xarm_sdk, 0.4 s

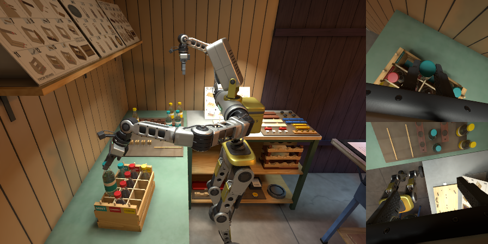R 301 -355 508, 0 0 -100, 0 -100 0, 110. L 674 359 277, 56 11 -82, 20 -98 0, 28. Base. Camera 386 1064 826, -5 -89 -45, -100 6 0
right.set_servo_cartesian([301.3, -355.3, 508.1, 179.9, 0.0, 0.0])
right.set_gripper_position(850)
left.set_servo_cartesian([674.0, 359.4, 276.8, 179.8, -34.5, 11.5])
left.set_gripper_position(215)
base.move(0.0, 0.0, 0.0)

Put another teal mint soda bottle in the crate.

right.set_servo_cartesian([301.0, -356.0, 507.9, 179.9, 0.0, 0.0])
left.set_servo_cartesian([674.1, 358.5, 211.1, 179.9, -34.4, 11.4])
left.set_gripper_position(137)
